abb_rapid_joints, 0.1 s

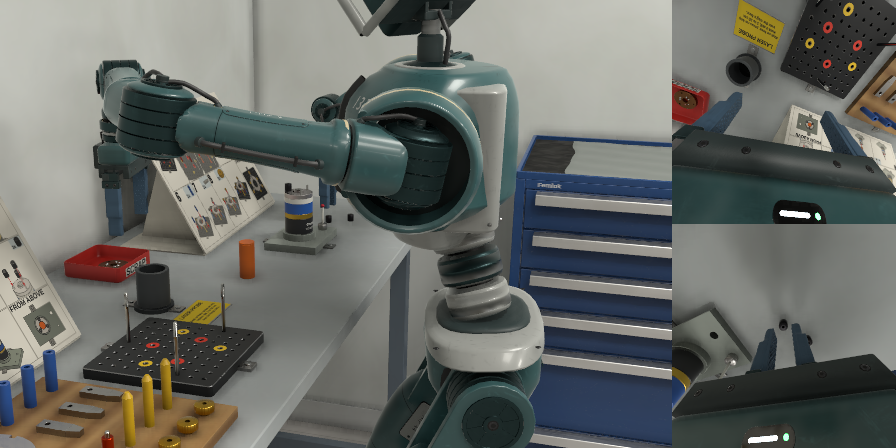R joints 75 108 -93 93 -86 73 5, 246 -627 49, 0 0 -100, -35 -94 0, 22. L joints 102 15 -94 83 -79 91 -113, 483 21 188, 0 0 -100, 0 100 0, 110. Torso joints 403. Base. Camera 28 1324 570, 10 -95 -28, -99 -10 1
T_ROB_R: MoveAbsJ [75.5,107.8,-93.4,92.9,-86.4,72.6,5.0], vmax, fine, tool0;
T_ROB_R: g_MoveTo 22.5;
T_ROB_L: MoveAbsJ [101.6,15.0,-93.7,82.5,-78.9,90.8,-112.7], vmax, fine, tool0;
T_ROB_L: g_MoveTo 110.0;
Set_torso [402.6];
Set_base [0.0,0.0,0.0];

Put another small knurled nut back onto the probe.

T_ROB_R: MoveAbsJ [74.3,106.9,-96.0,92.5,-86.2,68.9,5.5], vmax, fine, tool0;
